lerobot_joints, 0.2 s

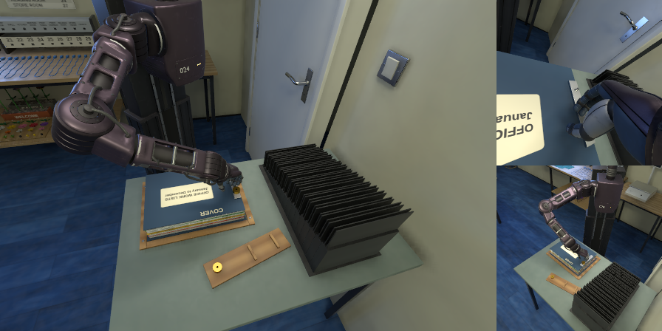R joints 76 55 -113 104 111 -36 -69, 380 -137 82, 0 0 -100, -12 99 0, 22, tips 13 22 104, 17 56 105, 3 56 105, -10 57 102, -23 59 91. Torso joints 737. Base. Camera 703 -518 660, -39 61 -70, 81 59 6
{"j1.pos": 75.6, "j2.pos": 54.5, "j3.pos": -113.2, "j4.pos": 104.3, "j5.pos": 111.4, "j6.pos": -36.3, "j7.pos": -68.5, "grip.pos": 27, "thumb_x.pos": 12.8, "thumb_y.pos": 22.1, "thumb_z.pos": 104.4, "index_x.pos": 17.3, "index_y.pos": 56.3, "index_z.pos": 105.4, "middle_x.pos": 3.3, "middle_y.pos": 56.3, "middle_z.pos": 105.5, "ring_x.pos": -10.5, "ring_y.pos": 57.0, "ring_z.pos": 102.2, "little_x.pos": -22.8, "little_y.pos": 59.2, "little_z.pos": 91.4, "t1.pos": 736.9, "forward.pos": 0.0, "left.pos": 0.0, "turn_left.pos": 0.0}

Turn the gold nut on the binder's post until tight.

{"j1.pos": 74.1, "j2.pos": 50.8, "j3.pos": -109.2, "j4.pos": 95.7, "j5.pos": 116.6, "j6.pos": -40.8, "j7.pos": -73.8, "grip.pos": 26, "thumb_x.pos": 12.9, "thumb_y.pos": 22.6, "thumb_z.pos": 104.7, "index_x.pos": 17.3, "index_y.pos": 56.8, "index_z.pos": 105.4, "middle_x.pos": 3.4, "middle_y.pos": 56.2, "middle_z.pos": 105.4, "ring_x.pos": -10.5, "ring_y.pos": 56.9, "ring_z.pos": 102.3, "little_x.pos": -22.8, "little_y.pos": 59.0, "little_z.pos": 91.4, "t1.pos": 736.9, "forward.pos": -0.1, "left.pos": 0.0, "turn_left.pos": 0.0}
